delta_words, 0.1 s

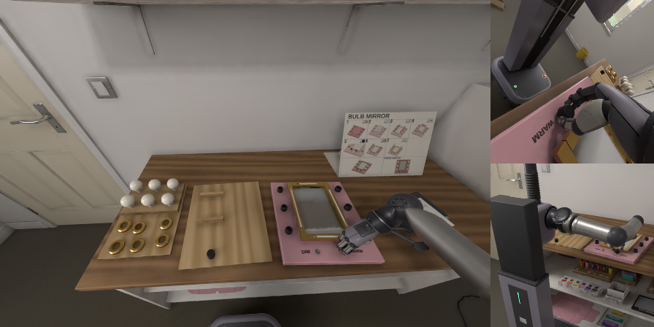R 324 549 195, -1 100 -2, -96 -1 -27, 20, tips 13 22 104, 20 55 105, 5 54 105, -8 34 53. Base. Head -3 43. Camera 600, 0 68 73, 100 0 0

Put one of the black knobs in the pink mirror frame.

R down 4 tipaway 0 close 16t501516496i499492499m500492497r500500499 B500500500
